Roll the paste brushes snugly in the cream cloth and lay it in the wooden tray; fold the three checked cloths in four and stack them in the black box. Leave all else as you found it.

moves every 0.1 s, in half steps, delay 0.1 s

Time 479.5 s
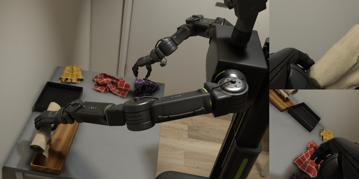C538 R533737579500600500401500513036t512515604i518564605m503564605r489564602l477566592e600694639 L437751496471596507594529483040t514488605i518434605m503435605r489437602l477438592e525680450

L490524499500500502500
L496520500
L500518500
L504518498500500502500
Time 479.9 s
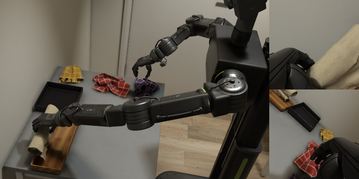C538 R533737579500600500401500513036t512515604i518564605m503564605r489564602l477566592e600695639 L434755496471595507594530483040t514488605i518434605m503435605r489437602l477438592e525684454

L504516498
L506516499
L506514499
L508514497
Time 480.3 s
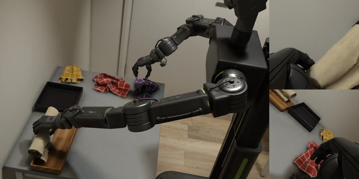C538 R533737579500600500401500513036t512515604i518564605m503564605r489564602l477566592e600694639 L434758496470595507594531483040t514488605i518434605m503435605r489437602l477438592e526686456

L512512497500500498500
L517512496
L520510496500500496500
L522510496500500496500
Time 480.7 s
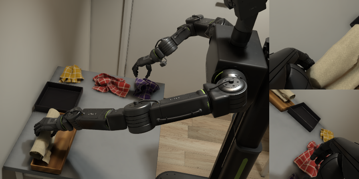C538 R533737579500600500401500513036t512515604i518564605m503564605r489564602l477566592e600694639 L436761496471595507594530483040t514488605i518434605m503435605r489437602l477438592e526688455

L524508496498500496500
L524508496499500494500
L522508496499500492500
L522506496499500492500
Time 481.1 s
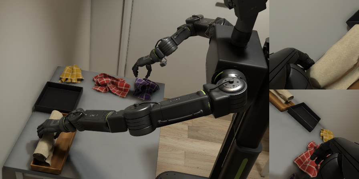C538 R533737579500600500401500513036t512515604i518564605m503564605r489564602l477566592e600694639 L439762496473596507595527483040t514488605i518434605m503435605r489437602l477438592e527688453

L522506496499500492500
L522504496499500492500
L520506496499500492500t500495499i500504500m500503499r500503500l500503500
L517502496t500496499r500503500
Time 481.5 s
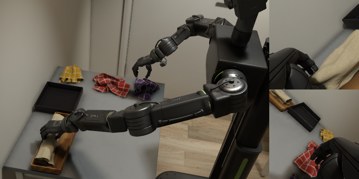C538 R533737579500600500401500513036t512515604i518564605m503564605r489564602l477566592e600694639 L442764495478597506596523483029t513480604i518439604m503436605r490440602l477438592e526687451

Lt500497500i500503500r500503500l500503500
L506500499t500498500m500502500r500502500l500502500
Lt500498500i500502500r500502500l500502500
Li500502500m500502500r500502500
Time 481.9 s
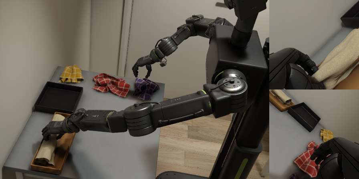C538 R533737579500600500401500513036t512515604i518564605m503564605r489564602l477566592e600695639 L444764495480598506596521483023t514476603i518442605m503439604r490443602l477442592e526686450

Lt500498500i500503500m500502500l500502500
Lr500502500
Lt499500500i500501500l500502500
Lm500501500r500502500l500502500
Lt499502501m500501501
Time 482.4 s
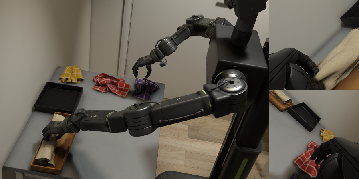C538 R533737579500600500401500513036t512515604i518564605m503564605r489564602l477566592e600695639 L444764495480598506596521483019t513475603i518444605m503442604r490446602l477444592e526686450

Lt500502501i500499501
Lt500502501r500501500
Li500501500m500501500r500501500l500502500
Lt500499500r500502500
Lt500499500m500501500
L504498498e495492508
L508498499500500498500e496490504
L512498497498500496500m500501500
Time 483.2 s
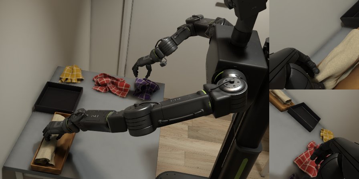C538 R533737579500600500401500513036t512515604i518564605m503564605r489564602l477566592e600695639 L444764495480598506596521483020t513476604i518445605m503443605r490449602l477447592e526686451

L516500498499500494500
L517502496l499501500
L516502498499500494500
L516504498499500494500r500501500l500501500
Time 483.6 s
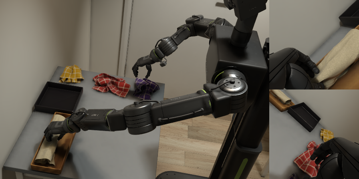C538 R533737579500600500401500513036t512515604i518564605m503564605r489564602l477566592e599695639 L445764495482598505597519483019t513476604i518445605m503444605r490449602l477447592e526684450

L517506496499500492500
L517508496499500492500
L517510496499500492500
L514508497499502492500
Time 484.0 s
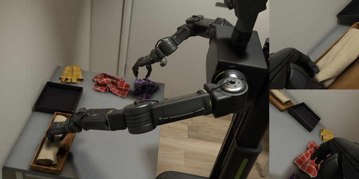C538 R534737579500600500401500513036t512515604i518564605m503564605r489564602l477566592e599695639 L448765494485599504597515482020t513476604i518444605m503444605r490450602l477448592e526683449

L514510497499500492500
L512512497499500492500
L510510499499500492500
L502498498500500500500
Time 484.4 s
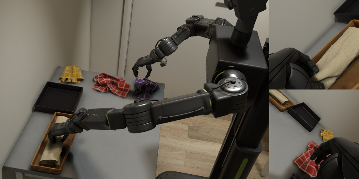C538 R534737579500600500401500513036t512515604i518564605m503564605r489564602l477566592e599695639 L449766494489599504598511482020t513476604i518443605m503444605r490450602l477448592e525682450

L500498500
hold
hold
hold
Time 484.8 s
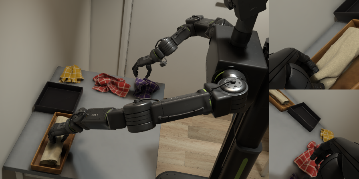C538 R533737579500600500401500513036t512515604i518564605m503564605r489564602l477566592e599695639 L449766494490599504598511482020t513477604i518444605m503444605r490450602l477448592e525682450

hold
Li500501500
Lt500501500i500500501m500499500r500498500l500498500
Lt500503500i500497500m500497500r500493500l499493500
Lt500505500i500496500m500496500r500491500l500490500
Li500496500m500496500r500491500l500492500
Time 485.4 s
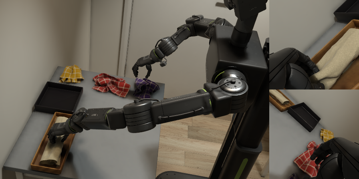C538 R533737579500600500401500513036t512515604i518564605m503564605r489564602l477566592e599695639 L449766494489599504598511482021t513477604i518444606m503444605r490449602l477447592e525682450

Lm500498500r500495500
Li500499500l500498500
hold
Lt500502500i500499500m500499500r500499500l500499500
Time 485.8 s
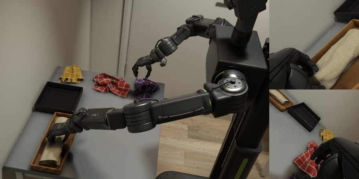C538 R533737579500600500401500513036t512515604i518564605m503564605r489564602l477566592e599695639 L449766494489599504598511482029t513481604i518439606m503439605r490439602l477437592e525682450

Ll500499500
Lt500502500i500498500m500498500r500498500l500498500
hold
L502496498t500502500i500498500m500498500r500498500l500498500
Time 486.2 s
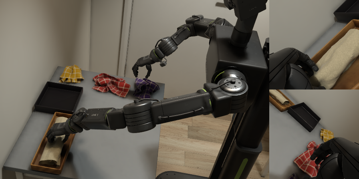C538 R533737579500600500401500513036t512515604i518564605m503564605r489564602l477566592e599695639 L449766494489599504598511482033t513483604i518438606m503438605r490438602l477436592e525682450

L502494498t500502500i500498500m500498500r500498500l500498500
L502490498t500502500
L502484500t500503500i500498500m500497500r500497500l500497500
L502478500t500502500m500498500r500498500l500498500
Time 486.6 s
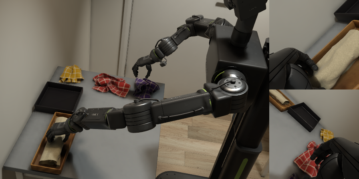C538 R533737579500600500401500513036t512515604i518564605m503564605r489564602l477566592e599695639 L449765494489599504598511482037t512485604i518436606m503436605r490435602l477434592e525682450

L502474498t500503500i500497500m500497500r500497500l500497500
L502472498i500498500m500499500r500499500l500499500
L502472498t500504500i500496500m500497500r500496500l500497500
L504472498t500502500i500498500m500499500r500498500l500499500
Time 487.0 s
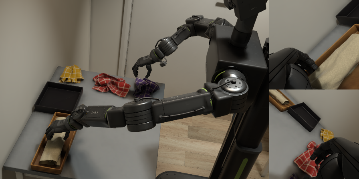C538 R533737579500600500401500513036t512515604i518564605m503564605r489564602l477566592e599695639 L449762494489599504598511482042t512488604i518433606m503433605r490433602l477431592e525679448

L504470498t500504500i500496500m500496500r500496500l500496500
L504468496500502500500t500502500i500499500m500498500r500499500l500498500
L506468497t500505500i500496500m500495500r500496500l500496500
L506468497t501502500i500498500m500498500r500498500l500499500
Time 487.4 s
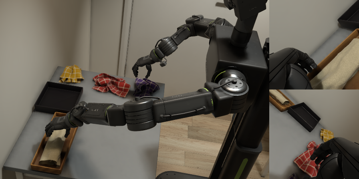C538 R533737579500600500401500513036t512515604i518564605m503564605r489564602l477566592e599695639 L449757494489599504598511482049t512492604i518430606m503430605r489429602l477427592e525676446

L508466497t501505500i500495500m500495500r500495500l500497499
L508466497500500498500l500497499e501472490
L506474497e498476498
L506484499t500501500
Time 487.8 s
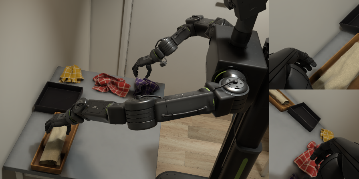C538 R533737579500600500401500513036t512515604i518564605m503564605r489564602l477566592e599695639 L450752494490599504598511481059t513497604i518425606m503425605r489424602l477424591e525673444

hold
hold
hold
L500506502t500501500i500499500m500499500r500499500l500499500
L496516504500500498500t500502500i500498500m500498500r500498500l500498499
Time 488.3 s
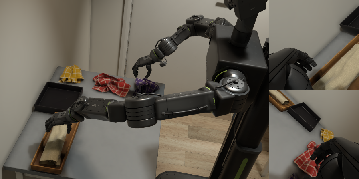C538 R533737579500600500401500513036t512515604i518564605m503564605r489564602l477566592e599695639 L451751494490599504598510481060t513497604i518425606m503424605r489424602l477423591e525670443

L493522505498498496500r500498500e496524524
L493526505t500502500i500497500m500497500r500497500l500498499
L493526505498498496500t500502500m500498500r500498500
L493526505500498496500t500502500i500498500m500498500r500498500l500499500
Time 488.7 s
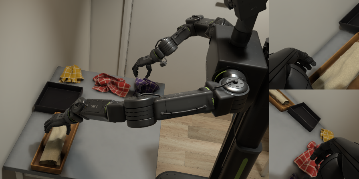C538 R533737579500600500401500513036t512515604i518564605m503564605r489564602l477566592e599695639 L449754494492600503598509482064t513499604i518422606m503422605r489422602l477421590e525673446

L493524505500498496500t500502500
L495524508500498496500l500499500
L497516506
hold
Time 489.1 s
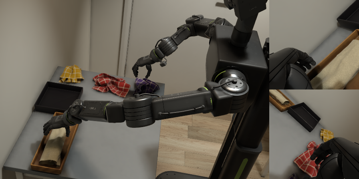C538 R533737579500600500401500513036t512515604i518564605m503564605r489564602l477566592e599695639 L448758496494600503598506483068t513502604i518420606m503420605r489420602l477419590e524676450

hold
L502500498
L502500498
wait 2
L502504498
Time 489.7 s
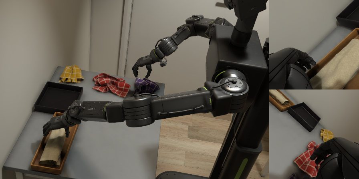C538 R533737579500600500401500513036t512515604i518564605m503564605r489564602l477566592e599695639 L448759496495600503598506483069t513502604i518420606m503420605r489420602l477419589e524677451

L502508498
L502512498498500500500
L502514498
L504514498500500498500
